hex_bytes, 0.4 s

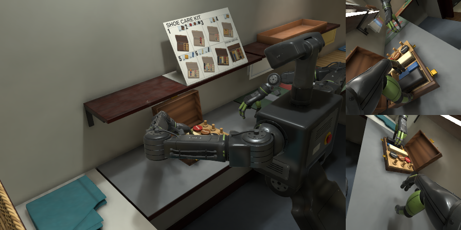R 353 824 1443, -10 100 -1, -99 -10 -8, 50, tips 15 14 124, 24 79 125, 7 79 125, -10 40 66, -22 38 59. L -1 840 1235, 2 99 12, -74 10 -67, 66, tips 14 -6 124, 24 -87 125, 7 -88 125, -10 -41 63, -21 -39 57. Base. Camera 913, -3 48 88, 100 6 0

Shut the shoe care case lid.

80080080080080080078F80080080080080080080080080080080080080080080080A8E46F79D67FF79B4E78008008008008008008008008007FF80080E7F87F9811800800800
